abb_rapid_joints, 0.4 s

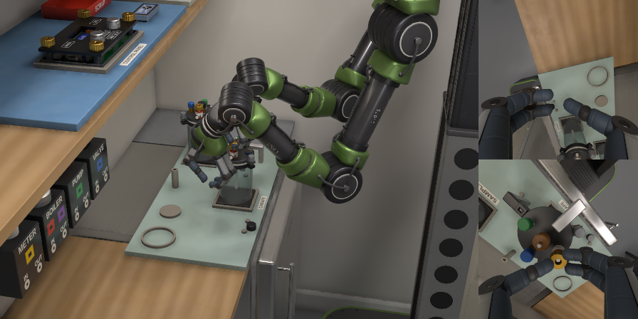R joints -49 29 93 -44 -112 -113, 486 133 208, 0 0 -100, -78 63 0, 12, tips 0 -14 128, 12 14 131, -12 16 131. L joints 31 15 123 31 -107 148, 487 400 246, 1 0 -100, 95 -33 1, 13, tips 0 16 129, 12 -15 131, -12 -15 130. Torso joints 699. Base. Camera 124 1795 1117, 18 -85 -49, -98 -21 0
T_ROB_R: MoveAbsJ [-48.8,29.4,92.6,-44.1,-112.2,-113.5], vmax, fine, tool0;
T_ROB_R: g_MoveTo 12.0;
T_ROB_R: Set_thumb [0.0,-14.5,127.7];
T_ROB_R: Set_index [11.5,13.7,130.8];
T_ROB_R: Set_middle [-11.5,15.6,131.3];
T_ROB_L: MoveAbsJ [30.8,15.4,123.1,31.2,-107.0,147.9], vmax, fine, tool0;
T_ROB_L: g_MoveTo 13.4;
T_ROB_L: Set_thumb [0.0,15.7,129.3];
T_ROB_L: Set_index [11.5,-14.9,130.5];
T_ROB_L: Set_middle [-11.5,-14.6,130.5];
Set_torso [699.2];
Set_base [0.0,0.0,0.0];

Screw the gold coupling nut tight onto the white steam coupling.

T_ROB_R: MoveAbsJ [-48.6,27.8,95.8,-41.1,-107.3,-122.1], vmax, fine, tool0;
T_ROB_R: g_MoveTo 13.6;
T_ROB_R: Set_thumb [0.0,-16.5,127.7];
T_ROB_R: Set_index [11.5,15.7,130.8];
T_ROB_R: Set_middle [-11.5,17.6,131.3];
T_ROB_L: g_MoveTo 13.6;
T_ROB_L: Set_thumb [0.0,15.5,128.9];
T_ROB_L: Set_index [11.5,-14.6,130.4];
T_ROB_L: Set_middle [-11.5,-14.2,130.4];
